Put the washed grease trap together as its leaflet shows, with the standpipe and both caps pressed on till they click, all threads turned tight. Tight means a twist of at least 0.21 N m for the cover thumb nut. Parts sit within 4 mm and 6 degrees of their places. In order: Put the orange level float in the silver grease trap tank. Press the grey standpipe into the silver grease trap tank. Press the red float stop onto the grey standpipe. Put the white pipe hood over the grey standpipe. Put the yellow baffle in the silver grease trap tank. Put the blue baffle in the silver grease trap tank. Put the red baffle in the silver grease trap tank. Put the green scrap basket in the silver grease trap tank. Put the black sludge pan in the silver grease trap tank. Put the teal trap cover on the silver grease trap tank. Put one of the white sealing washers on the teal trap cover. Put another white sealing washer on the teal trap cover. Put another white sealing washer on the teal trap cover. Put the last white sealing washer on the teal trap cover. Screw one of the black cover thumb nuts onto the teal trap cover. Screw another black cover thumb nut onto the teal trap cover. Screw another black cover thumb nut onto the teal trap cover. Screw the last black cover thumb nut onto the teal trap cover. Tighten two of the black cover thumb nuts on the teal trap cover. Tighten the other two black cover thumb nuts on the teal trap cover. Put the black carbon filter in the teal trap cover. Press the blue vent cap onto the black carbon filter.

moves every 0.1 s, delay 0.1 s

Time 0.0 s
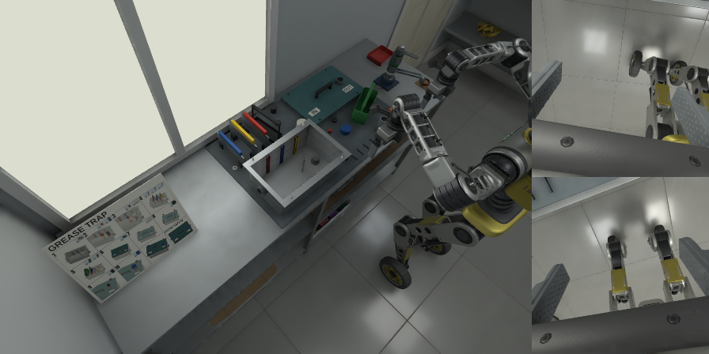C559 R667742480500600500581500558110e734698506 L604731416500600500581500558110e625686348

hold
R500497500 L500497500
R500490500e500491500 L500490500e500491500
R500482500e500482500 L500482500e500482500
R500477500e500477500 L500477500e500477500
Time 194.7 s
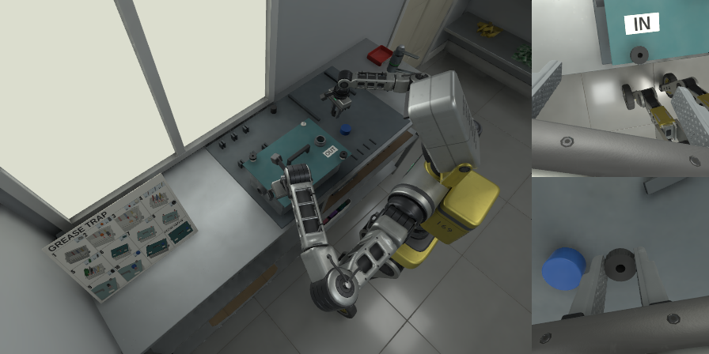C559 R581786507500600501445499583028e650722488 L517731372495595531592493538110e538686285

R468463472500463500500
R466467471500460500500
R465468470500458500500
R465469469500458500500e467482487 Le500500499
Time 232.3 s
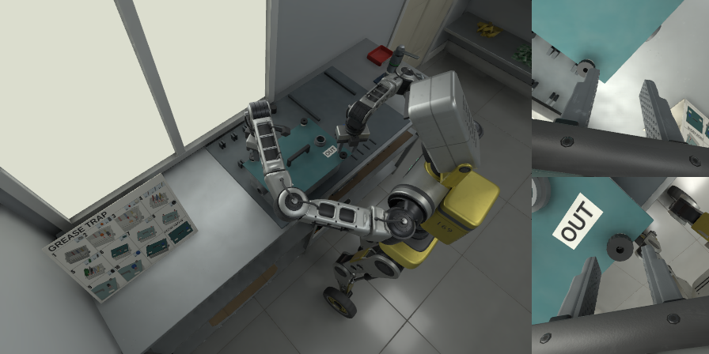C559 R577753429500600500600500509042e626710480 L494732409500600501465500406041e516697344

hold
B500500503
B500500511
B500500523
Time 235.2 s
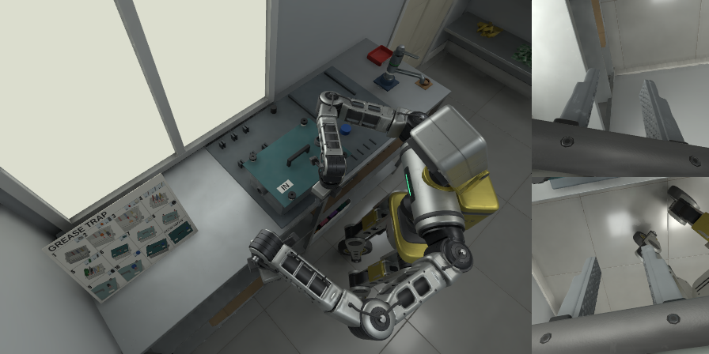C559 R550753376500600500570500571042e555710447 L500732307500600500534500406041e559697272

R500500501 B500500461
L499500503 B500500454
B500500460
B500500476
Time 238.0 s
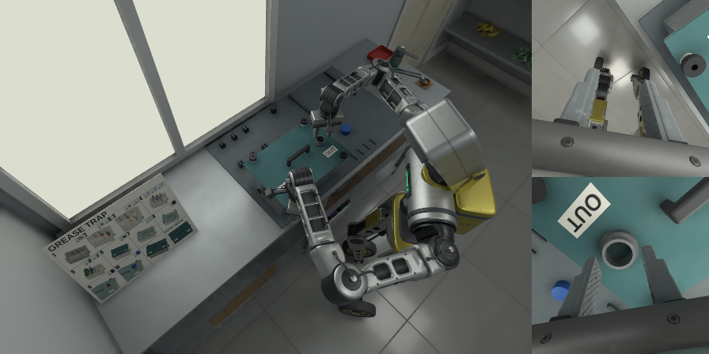C559 R554750446500600499404500472042e607712493 L524744360500600500508500600041e545693291

R484501531500453500500 L503509527500452500500
R483502531500453500500 L502509528501452500500
R481501530500454501500 L500509529501453500500
R479501529500454501500 L498509529500453500500e497498529
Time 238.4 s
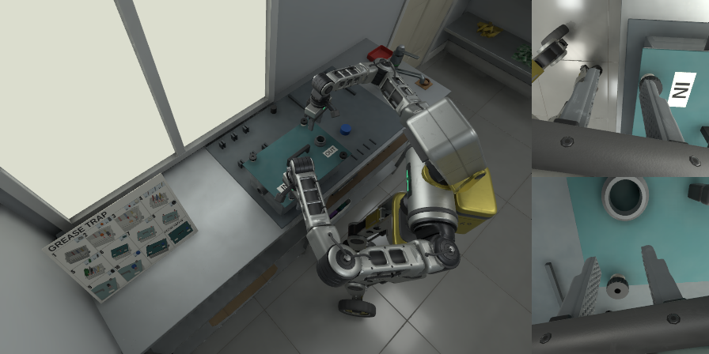C559 R547751460501600500443500418042e609712494 L525748372500600500441500581041e543691302

R479501527501457501500 L498508528500456500500e499496528
R487501517501472501500 L498505518500472500500
R495500506
R499499500500498500500 L500500499501498500500
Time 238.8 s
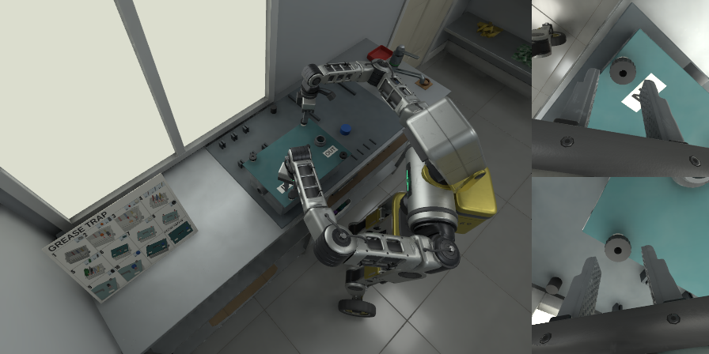C559 R540752471500600500497500400042e607712493 L524751383500600500406500534041e542690313

R500499499 L500500499
hold
hold
R501510501 L499510500
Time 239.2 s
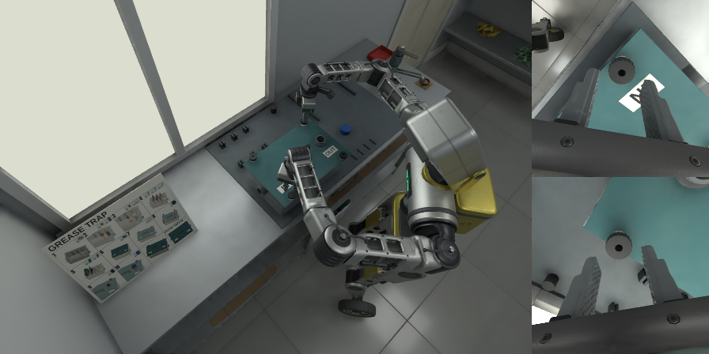C559 R539751471500600500499500400042e606712493 L524751383500600500405500533041e542691313

R502520501 L498520501
R501524501 L499524501
R500521500500504500478 L500521501500504500479
R500512500500522500500 L500513499500522501500
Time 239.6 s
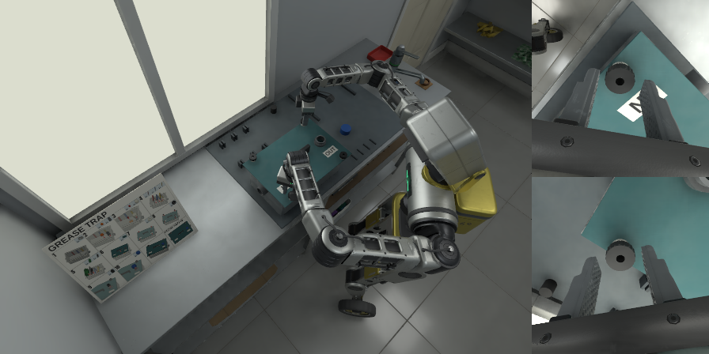C559 R540758471500600500499500400042e608714493 L524758383500600500406500533041e541694313

R500504500500542500500 L500505500500542501500
R500501500500552500500e501498500 L499504500499552500500e499506501
R500501500500554500500 L499504500500553500500e499505500
R500501500500555500491 L499504500500553500500e499506500
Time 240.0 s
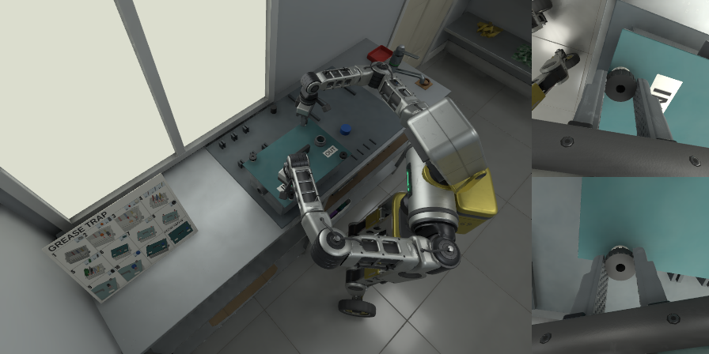C559 R540761471500600500449500414026e608715493 L524760383500600500434500575028e540697313

R500501501500555500500 L499504500500554500490e499506501
R500501501500554500500 L499504500500554500500e499506500
R500501501500554500500 L499504500500554500500e499506500
R500501501500554500500 L499504500500554500500e499506500
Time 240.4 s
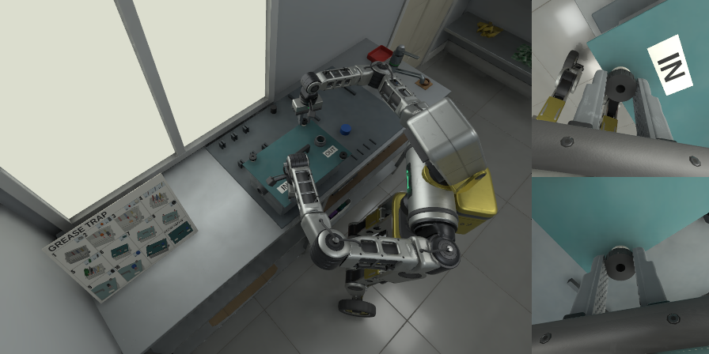C559 R540761471500600500403500478026e608715493 L524760383500600500506500600027e540699313

R500501501500555500500 L499504500500554500500e499506501
R500501501500555500500 L499504500500554500500e499506501
R500501501500554500500 L499504500500554500500e499505501
R501501501500554500500 L499504501500554500500e500503499
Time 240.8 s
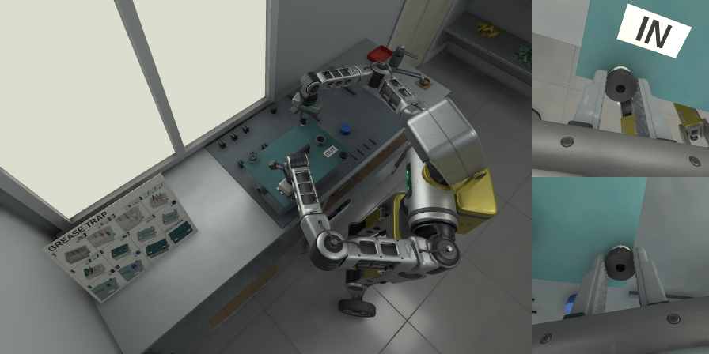C559 R540761471500600500417500555026e608715493 L524760383500600500576500565027e540700313

R501501501500554500500 L499504501500554500500
R501501501500554500500 L500504501500554500500
R501501500500555500500 L500504501500553500500
R501501500500555500500e501498500 L500504501500553500500e500504500
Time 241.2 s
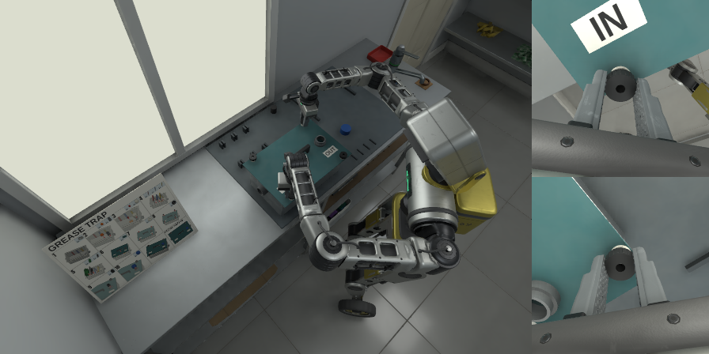C559 R540761471500600500482500598026e608716493 L524761383500600500600500492027e540702313

R501501500500554500500 L500504501500554500500e500502499
R501501500500554500500 L500504501500554500500e500503499
R501501500500554500500 L500504501500554500500e500503499
R501501500500554500500 L500504501500554500500e500504498
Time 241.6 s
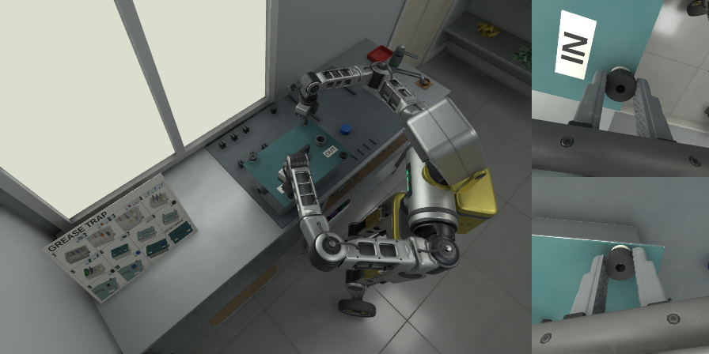C559 R540761471500600500559500581026e608716493 L524761383500600500564500424027e539703313

R501501500500554500500 L500504500500554500500e500503498
R501501500500554500500 L500504500500554500500
R501501500499554500500 L500504500500554500500
R500501500499554500500 L500504500500554500500
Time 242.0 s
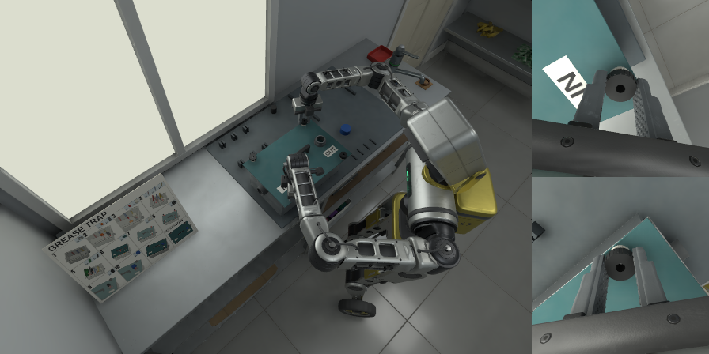C559 R540761471500600500599500513026e608716493 L524761383500600500491500400027e539704313

R500501500500555500500 L500504500500554500500e500502499
R500501500500555500500 L500504500500554500500e500501499
R500501500499547500510 L500504500500547500510e500502498
R500501500500509500500 L500504500500509499508
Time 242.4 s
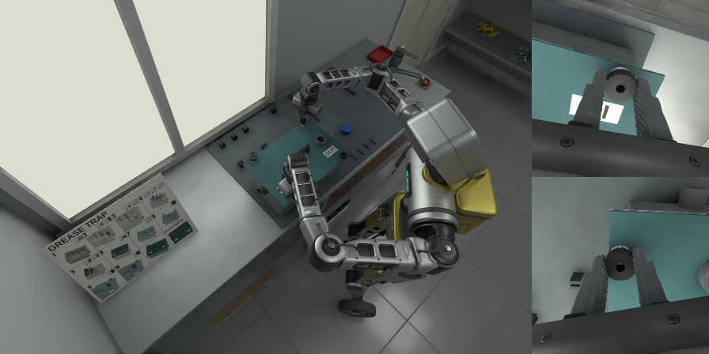C559 R540761471500600500578500437026e608717493 L524761383499600500422500437027e539704313

R500501500500468500500 L500502500500468500500
R500500499500448500500 L500499500500448500500
R500500500500444500500e500496500 L500499500500444500500e501497499
R499500500500444500500 L500500500500444500500
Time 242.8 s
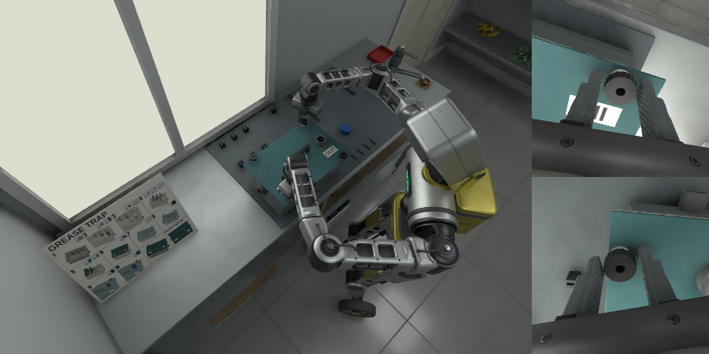C559 R540761471500600500591500459036e608717493 L524762383500600500441500420035e539705313

R500499500500444500500 L500500500500444500500
R500500500500444500500 L500500500500444500500e500497501
R500500500500444500500 L500500500500444500500
R500500500500444500500 L500500500500444500500
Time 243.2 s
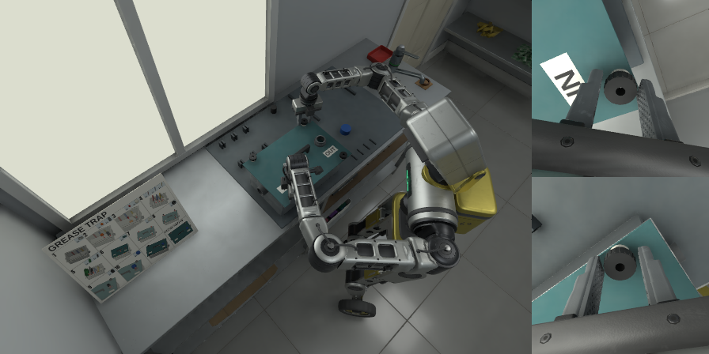C559 R540761471500600500592500540036e608716493 L524762383500600500520500402035e539704313

R500500500500444500500 L500500500500444500500e500497501
R500500500500444500500 L500500500500445500500
R500500500500444500500 L500500500500445500500e500496502
R500501500500444500500 L500500500500444500500
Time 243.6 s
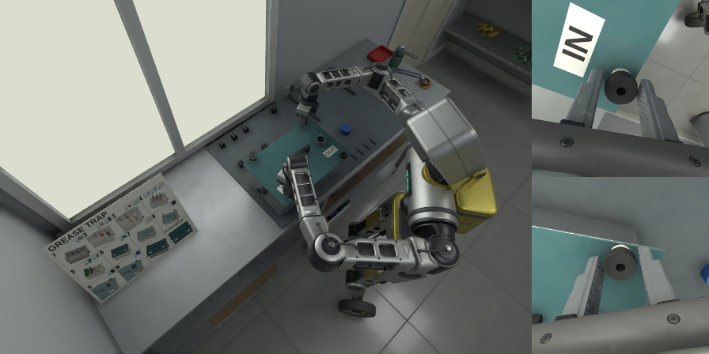C559 R540761471500600500532500595036e608716493 L524762383500600500586500449035e539703312

R500500500500444500500e499497500 L500500500500444500500
R500500500500444500500 L500500500500444500500e500496502
R500500501500445500500 L500500500500444500500
R500500500500445500500 L500500500500444500500e501494500
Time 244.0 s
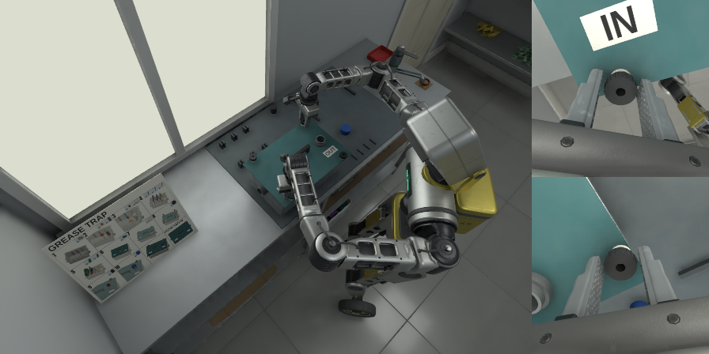C559 R540761471500600500451500587036e608716493 L524762383500600500596500529035e540702313

R500500500500444500500 L500501500500444500500
R500500500500444500500 L500500500500444500500
R500500500500444501500e502496501 L500500500500444500500
R500500500500444501500 L500500500500445500500
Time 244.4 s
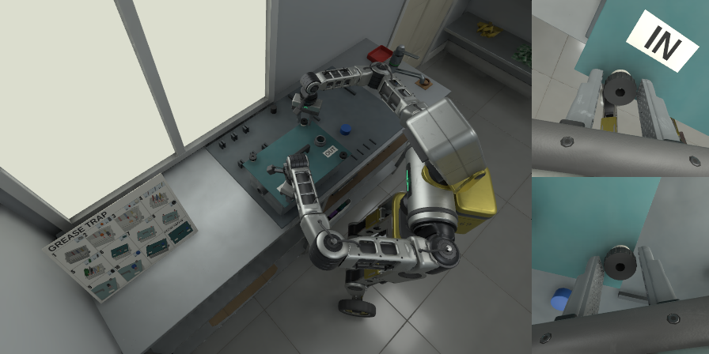C559 R540761471500600500403501523036e608716493 L524762383500600500543500590035e540700313

R500500500500444500500 L500500500500445500500e501494500
R500501500500444500500 L500500500500444500500
R500500500500444500500 L500499500501444500500
R500500500500444500500 L500500500501444500500e501494499
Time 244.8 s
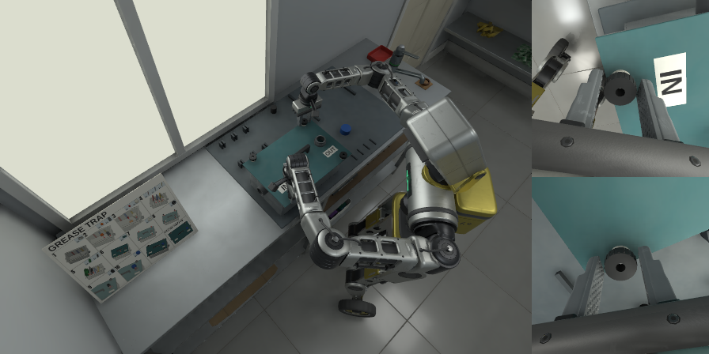C559 R540761471500600500418500443036e608715493 L524762383500600500462500593035e540698313

R500500500500444500500 L500500500500444500500
R500500500500444501500 L500500500500444500500
R500500500500448501500 L500500500500448500500
R500500500500468500500 L500500500500467500500
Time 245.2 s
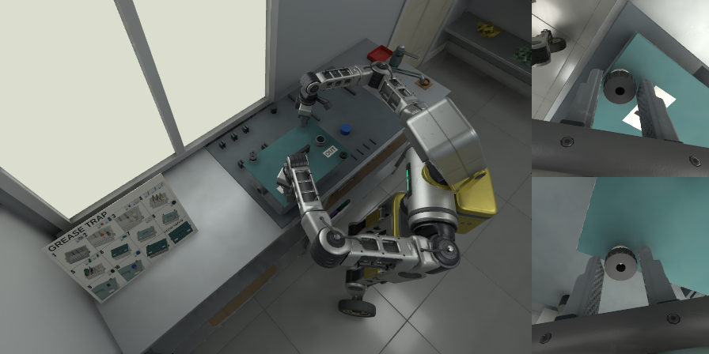C559 R540761471500600500487500401036e608715493 L524762383500600500406500534035e540696313

R500500500500488500500 L500500500500488500500e501496501
R500500500500498500500e499496500
hold
hold
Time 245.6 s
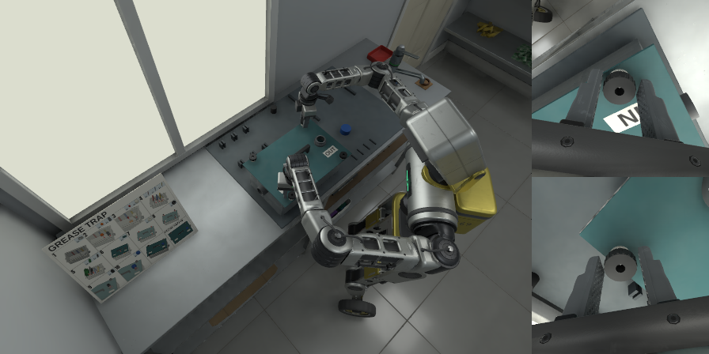C559 R540761471500600500516500401036e608715493 L524762383500600500400500505035e541695314

R500500500500524500485 L500501500500523500485
R500500500500547500500 L500501500500546500500
R500500500500555500500 L500500500500555500500
R500500500500555500500 L500500500500556500500e499505500
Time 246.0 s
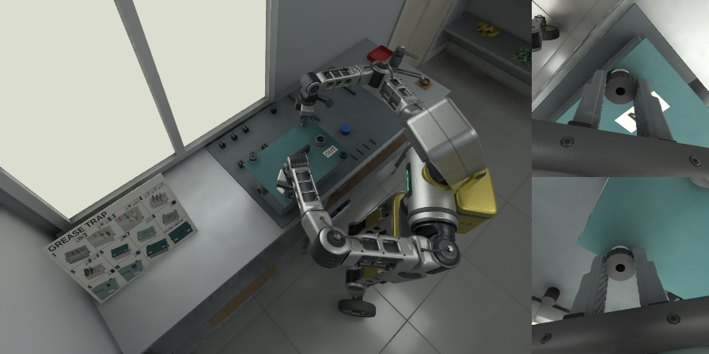C559 R540761471500600500482500402026e608715493 L524762383500600500407500538028e540696313

R500500500500556500500 L500500500500556500500
R500500500500556500490 L500500500500556500490e500502499
R500500500500556500500e499497500 L499500500500556500500
R500500500500556500500 L499500500500556500500
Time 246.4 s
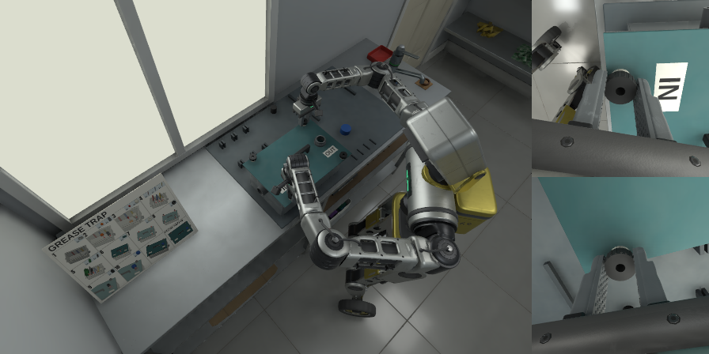C559 R540761471500600500415500447026e608716493 L524762383500600500465500594027e540698313

R500500501500556500500 L499500500500556500500
R500500501500556500500 L499500500500556500500
R500500500500556500500 L499500500500556500500e500501499
R500500500500556500500 L499500500500556500500
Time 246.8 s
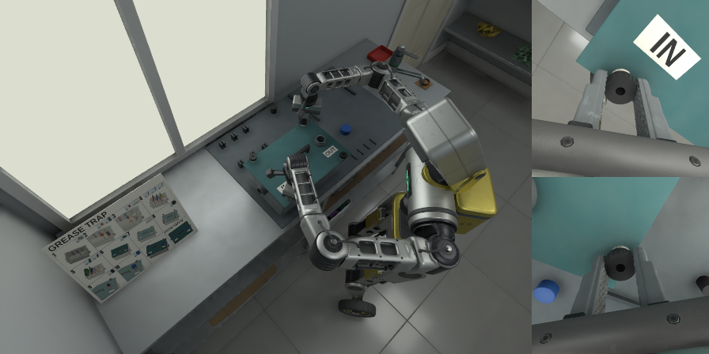C559 R540761471500600500404500527026e608715493 L524762383500600500546500589027e540701313

R500500500500556500500 L500500500500556500500
R500500500500556500500 L500500500500556500500
R501500500500556500500e501499500 L500500500500556500500e500502500
R501500500500556500500 L500500500500556500500
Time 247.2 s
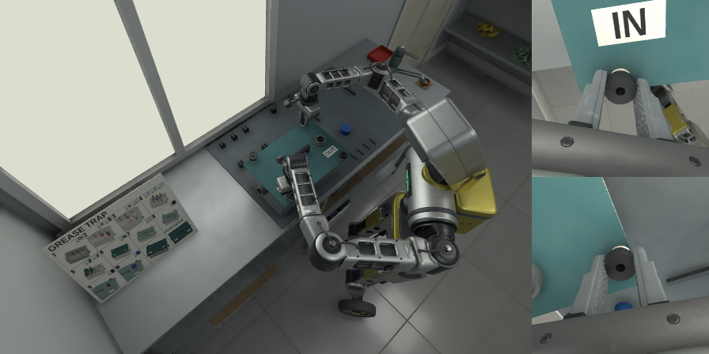C559 R540761471500600500455500589026e608716493 L524762383500600500597500525027e540702313

R501500500500556500500 L500500500500556500500
R500500500500556500500 L500500500500556500500e500502500
R500500500500556500500 L500500500500556500500
R501500500500556500500e502497501 L500500500500556500500
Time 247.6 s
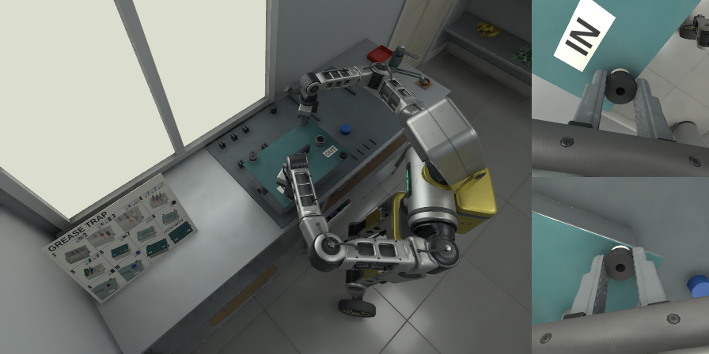C559 R540762471500600500536500593026e608717493 L524762383500600500584500445027e539703313

R501500500500556500500 L500500500500556500500
R500500500500556500500 L500500500500556500500e500501500
R500500500500556500500 L500500500500556500500
R500500500500556500500 L500500500500556500500
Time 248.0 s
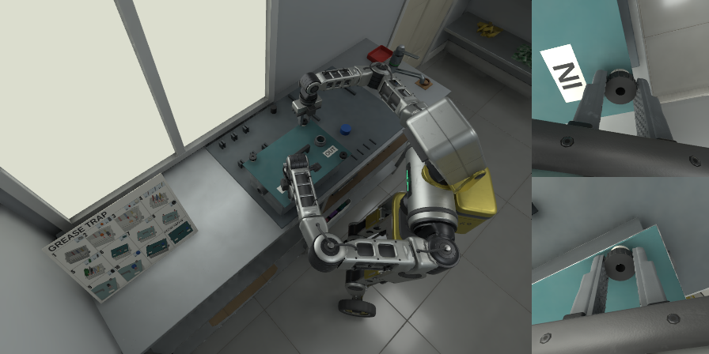C559 R540762471500600500593500536026e608716493 L524762383500600500516500401027e539704313

R500500500500556500500 L500500500500556500500e500501499
R500500500500556500500 L500500500500556500500
R500500500500556500500 L500500500500556500500
R500500500500549500510 L500500500500548500510
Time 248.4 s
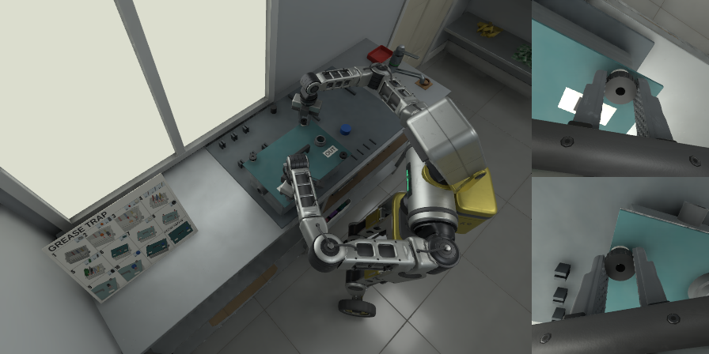C559 R540762471500600500589500455026e608717493 L524762383500600500437500422027e539705312

R500500500500510500500 L500500500500510500508e500498501
R500500500500468500500e502498501 L500501500500468500500
R500500500500448500500 L500500500500448500500
R500500500500444500500 L500500500500444500500
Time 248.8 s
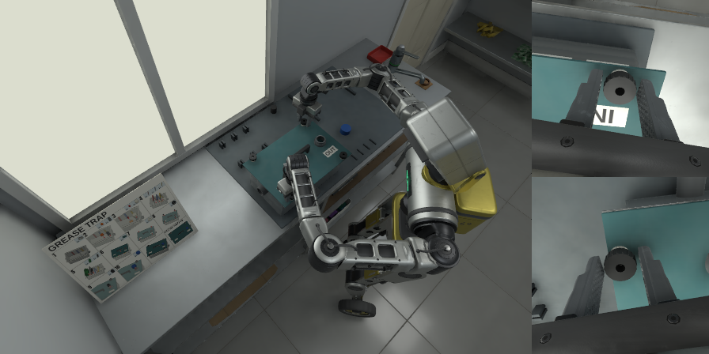C559 R540762471500600500580500441036e608717493 L524762383500600500425499434035e539705312

R500500500500444500500 L500500500500444500500e500498501
R500500500500444500500 L500500500500444500500
R500500500500444500500 L500500500500444500500e500497501
R500500500500444500500 L500500500500444500500
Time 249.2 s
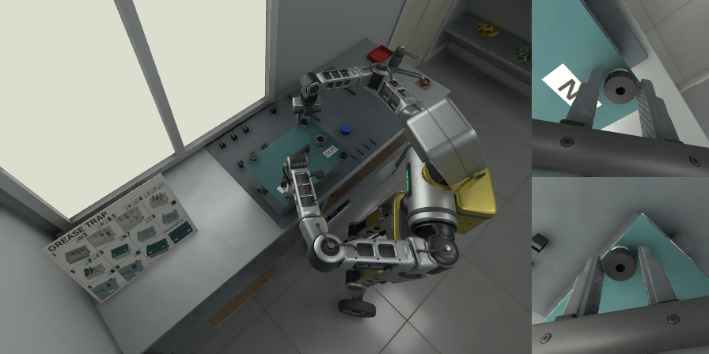C559 R540762471500600500598500520036e608717493 L524762383500600500499500400035e539705313

R500500500500444500500 L500500500500444500500e500497501
R500500500500445500500 L500500500500444500500
R500500500500445500500 L500500500500444500500e500497501
R500500500500444500500 L500500500500445500500
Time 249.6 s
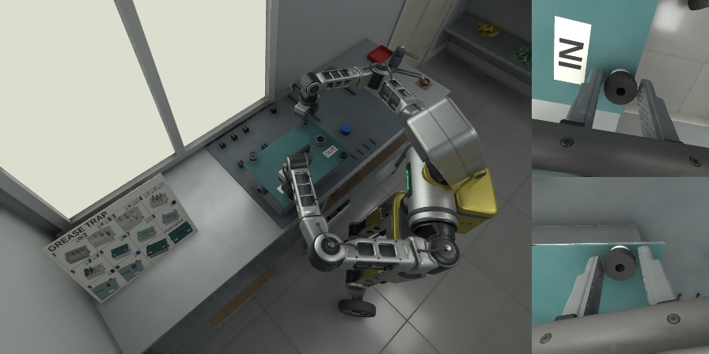C559 R540762471500600500552500586036e608717493 L524762383500600500573500432035e539704313

R500500500500444500500e500496501 L500500500500445500500e500496501
R500500500500444500500 L500500500500444500500
R500500500500444500500 L500499500500444500500
R500500500500444500500 L500500500500444500500e500497501
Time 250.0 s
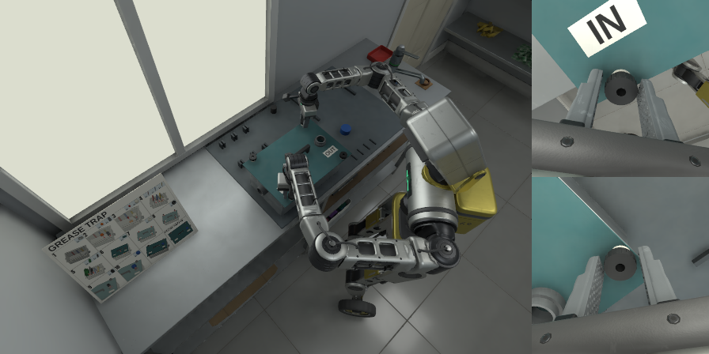C559 R540762471500600500471500596036e608716493 L524762383500600500600500508035e540702313

R500500500500444500500 L500500500500444500500
R500500500500444500500 L500500500500444500500e501494499
R500501500500444500500 L500500500500444500500
R500500500500444500500 L500500500500444500500
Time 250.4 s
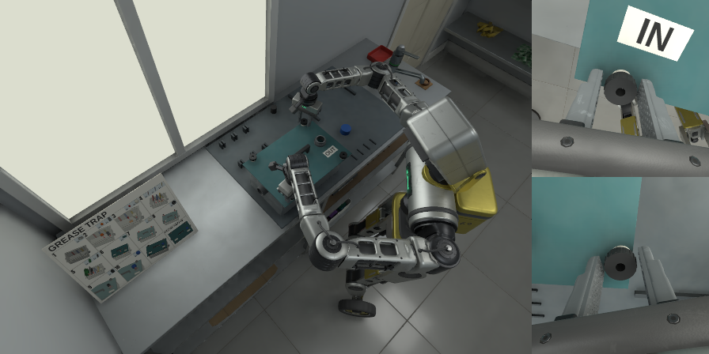C559 R540762471500600500410500543036e608716493 L524762383500600500561500579035e540701313

R500500500500445501500e500498501 L500500500500444500500e500496501
R500500500500445501500 L500500500500444500500
R500500500500444500500 L501500500500445500500
R500500500500444500500 L500500500500445500500e501494501
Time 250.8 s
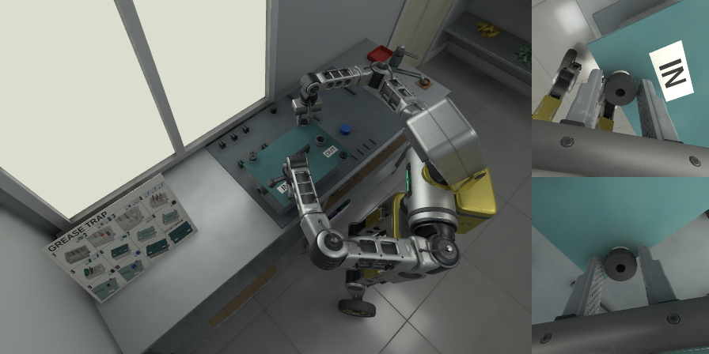C559 R540762471500600500407500463036e608715493 L524762383500600500482500598035e540699313

R500500500500444500500 L500500500500444500500
R500499500500444500500e502496501 L500500500500444500500
R500500500500444500500 L500500500500444500500
R500500500500448500500 L500500500500448500500
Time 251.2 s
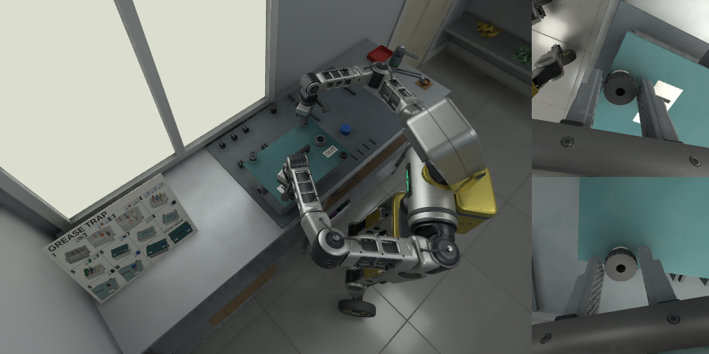C559 R540762471500600500466500406036e608715493 L524762383500600500415500553035e540697313

R500500500500467500500 L500500500500467500500
Le501495500
R500500500 L500500500
L500500500500500500500
